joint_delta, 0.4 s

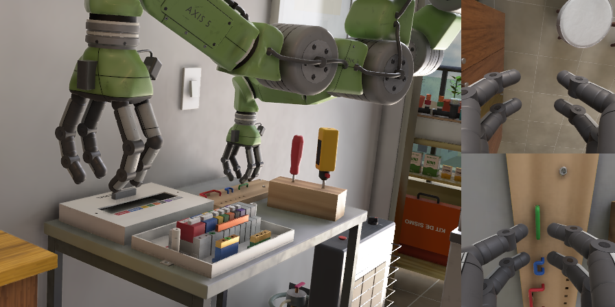R joints 5 30 25 31 148 103 -37, 620 -245 893, -1 0 -100, -100 0 1, 20, tips 19 -18 146, 18 18 147, -18 18 147, -18 -18 147. L joints 74 1 81 35 108 162 40, 207 644 1125, 0 0 -100, -99 -11 0, 39, tips 18 28 146, 18 -27 146, -18 -27 146, -18 28 147. Torso joints 836. Base. Camera -324 1145 1313, 57 -80 -21, -80 -59 8

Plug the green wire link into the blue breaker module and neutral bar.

R500509482496509480508499t500500500i500500500m500500500r500500500 L499500500500500500501499t500500500i500500500m500500500r500500500 B500500500
